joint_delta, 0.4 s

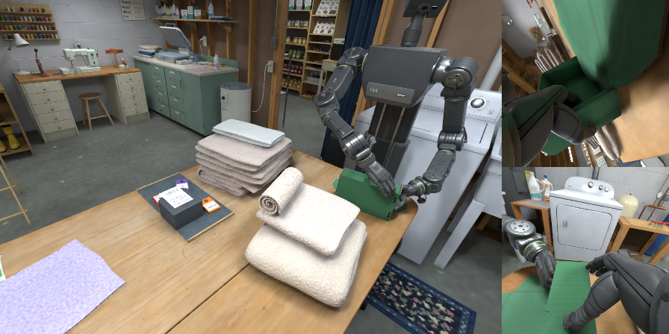R joints 57 -1 -77 56 96 -60 -23, 441 160 143, -48 8 -87, 26 97 -5, 81, tips 13 -8 102, 18 88 104, 4 89 106, -11 90 102, -23 87 86. L joints -24 12 4 101 93 -32 -167, 421 217 58, 93 12 -34, -12 99 2, 17, tips 13 -25 104, 17 -54 104, 3 -56 104, -11 -56 102, -23 -54 92. Torso joints 805. Base. Camera 1342 330 654, -63 -59 -51, -70 71 3

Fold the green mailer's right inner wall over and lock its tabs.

R499494493487495497502489t498502500i495487503m500500500r500500500l500501500 L501503504499505496501483t503474489i500515496m501509498r501504499l500503499
